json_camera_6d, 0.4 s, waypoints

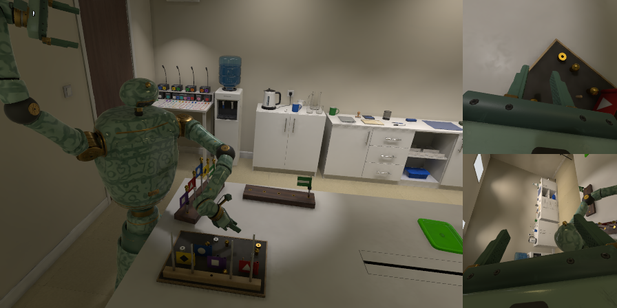R -504 -406 903, 85 3 52, 6 99 -16, 110. L 21 326 1255, 64 57 52, 35 39 -85, 37. Base. Camera 901, 3 -92 -40
{"right": {"position": [-0.504, -0.406, 0.903], "rotation": [0.517, -0.168, -0.839, 0.059, 0.985, -0.161], "gripper": 0.110}, "left": {"position": [0.021, 0.326, 1.255], "rotation": [0.687, -0.725, -0.045, 0.353, 0.387, -0.852], "gripper": 0.037}, "base": [0.000, 0.000, 0.000]}

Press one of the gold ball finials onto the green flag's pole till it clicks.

{"right": {"position": [-0.504, -0.406, 0.903], "rotation": [0.517, -0.168, -0.839, 0.059, 0.985, -0.161], "gripper": 0.110}, "left": {"position": [-0.033, 0.360, 1.242], "rotation": [0.666, -0.745, -0.017, 0.399, 0.376, -0.837], "gripper": 0.037}, "base": [0.000, 0.000, 0.000]}
